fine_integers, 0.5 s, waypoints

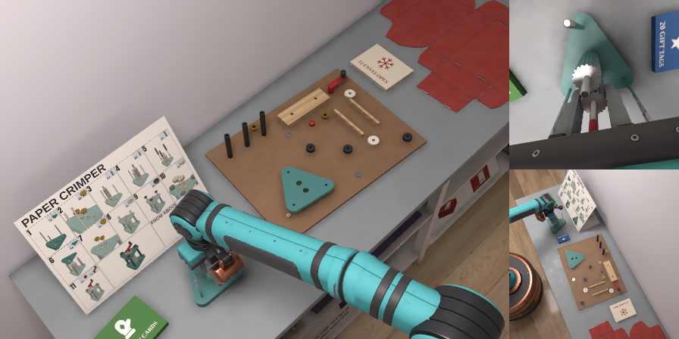R 521 337 99, 0 0 -100, 36 -93 0, 29. Camera -152 376 1403, 55 -14 -82, -34 -94 -7
52090,33727,9879,30867,5792,63,2895

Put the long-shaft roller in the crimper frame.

52102,33687,9745,30840,5926,52,4435
